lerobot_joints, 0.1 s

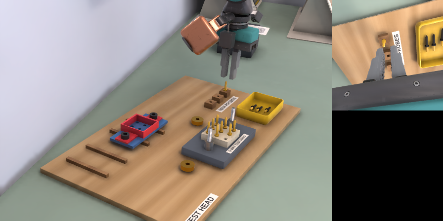R joints -8 3 100 2 77 -83, 674 93 78, 0 4 -100, -100 -1 0, 12. Camera 200 1178 575, 46 -76 -46, -84 -53 5
{"j1.pos": -7.9, "j2.pos": 2.5, "j3.pos": 100.3, "j4.pos": 2.1, "j5.pos": 76.9, "j6.pos": -83.0, "grip.pos": 11}

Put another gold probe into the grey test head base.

{"j1.pos": -8.2, "j2.pos": 3.2, "j3.pos": 99.7, "j4.pos": 0.1, "j5.pos": 76.9, "j6.pos": -82.2, "grip.pos": 11}
